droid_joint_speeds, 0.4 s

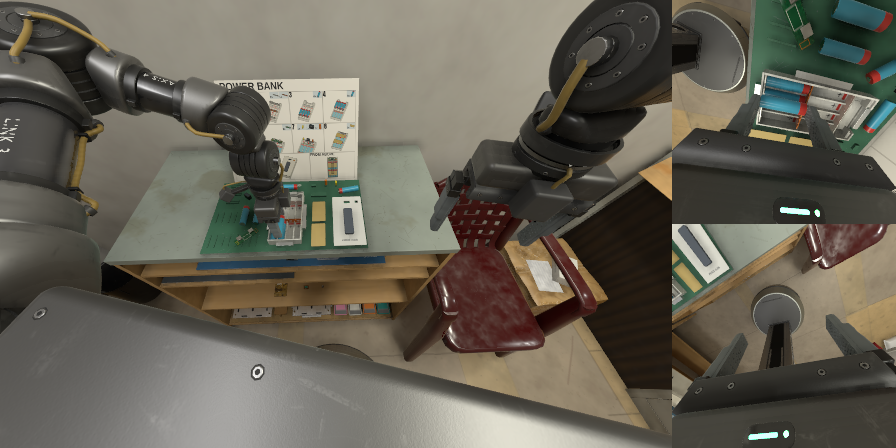R joints 153 21 -118 135 -46 39 -155, 338 -147 1171, 0 0 -100, 0 -100 0, 110. L joints 106 35 -115 125 -70 2 102, 433 239 945, 0 0 -100, 97 25 0, 64. Torso joints 745. Base. Camera 121 15 1431, 57 12 -81, 21 -98 0

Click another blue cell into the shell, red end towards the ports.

[0.00, 0.00, 0.00, 0.00, 0.00, 0.00, 0.00, 0.00, -0.03, -0.11, 0.03, -0.07, 0.00, 0.01, 0.05, 0.50, 0.000, 0.000, 0.000, 0.000]
